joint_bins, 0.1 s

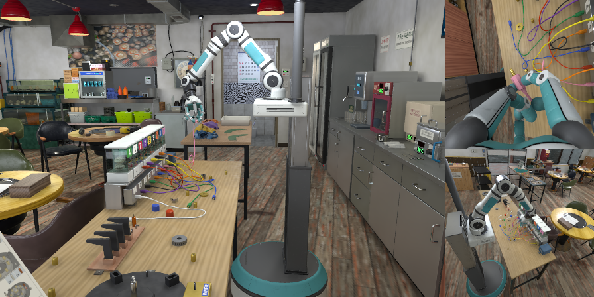R joints 2 31 110 31 62 44, 496 97 1165, -27 47 -84, 31 -79 -53, 38, tips 0 28 100, 14 -1 144, 16 22 108, -16 22 108, -13 0 144. Torso joints 919. Base. Camera 106 2040 1418, 12 -97 -21, -99 -12 -1

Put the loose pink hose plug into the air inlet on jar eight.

133 124 127 130 128 137 62 128 128 128 128 128 128 128 128 128 128 128 128 128 128 128 128 128 128 128
